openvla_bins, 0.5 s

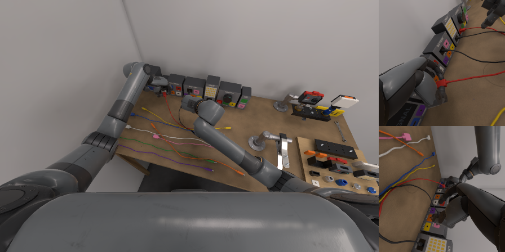R 14 -106 644, 20 -20 96, -93 -33 12, 14, tips 25 24 124, 26 75 125, 6 35 77, -12 33 68. L -145 -186 750, 4 52 85, -82 51 -27, 6, tips 16 -30 108, 25 -59 109, 6 -45 64, -14 -43 56. Base. Head 0 58. Camera 1441, 0 -53 -85

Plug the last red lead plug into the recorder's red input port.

47 123 149 220 155 99 35 128 128 128 128 128 128 128 128 128 128 128 128 158 145 113 126 182 217 0 128 128 128 128 128 128 128 128 128 128 128 128 128 128 128 128 128
